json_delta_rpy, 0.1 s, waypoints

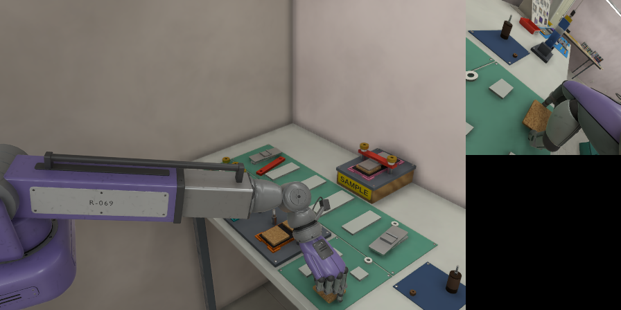R 672 -221 17, 0 0 -100, 24 -97 0, 28, tips 15 13 122, 15 77 123, 6 33 81, -9 30 73, -17 31 64. Base. Camera 287 -789 766, 26 83 -50, 94 -34 -7

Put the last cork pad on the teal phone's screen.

{"arm": {"position": {"x": 0.7, "y": 0.3, "z": 5.2}, "rotation": {"roll": 0.1, "pitch": -0.1, "yaw": 0.0}, "grip": 0.15, "thumb": {"thumb_x": -0.1, "thumb_y": 5.1, "thumb_z": -1.0}, "index": {"index_x": 0.7, "index_y": -9.0, "index_z": -0.4}, "middle": {"middle_x": 0.7, "middle_y": -0.4, "middle_z": -2.6}, "ring": {"ring_x": 0.0, "ring_y": -1.0, "ring_z": -4.0}, "little": {"little_x": 0.8, "little_y": 0.2, "little_z": -1.7}}, "base": {"forward": 0.0, "left": -0.2, "turn_left": 0.0}}
